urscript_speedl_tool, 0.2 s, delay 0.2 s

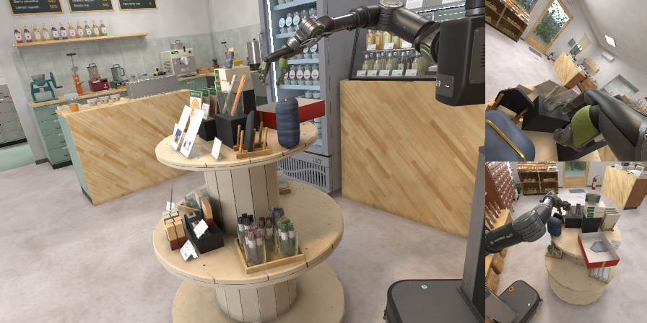R 84 129 1173, -26 97 3, -96 -26 11, 36, tips 16 24 113, 24 76 114, 6 76 114, -11 76 111, -27 75 99. Camera 1230, -4 34 94, 99 12 0

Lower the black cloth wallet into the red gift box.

speedl(in_tool([0.167, 0.100, 0.092, 0.04, 0.15, -0.46]), a=5)
rq_move(145)
set_thumb([0.000, 0.000, 0.000])
set_index([0.000, 0.000, 0.000])
set_middle([0.000, 0.000, 0.000])
set_ring([0.000, 0.000, 0.000])
set_little([0.000, 0.000, 0.000])
